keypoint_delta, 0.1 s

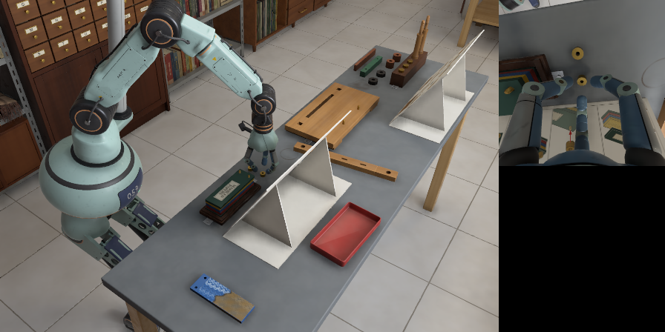R 35 966 1149, 0 100 0, 96 0 28, 32, tips 0 -24 147, 21 12 146, -21 12 146. Base. Camera 1004, -1 64 77, 100 1 0

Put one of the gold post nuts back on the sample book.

R500514499511500503491500497t500505498i493496497m506496497 B500500500
